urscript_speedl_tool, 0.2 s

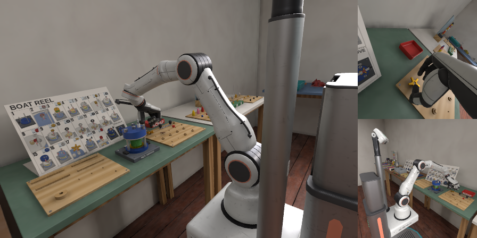R -208 396 1090, 2 100 4, 39 -4 92, 21, tips 24 37 155, 24 96 156, 9 62 105, -14 57 93, -30 56 84. Base. Camera 426, -2 30 95, 100 8 0

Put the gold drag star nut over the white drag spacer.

speedl(in_tool([0.000, -0.003, 0.069, 0.00, -0.01, 0.04]), a=5)
rq_move(218)
set_thumb([0.000, 0.000, 0.000])
set_index([0.000, 0.000, 0.000])
set_middle([0.000, 0.000, 0.000])
set_ring([0.000, 0.000, 0.000])
set_little([0.000, 0.000, 0.000])
set_base([0.000, 0.000, 0.00])
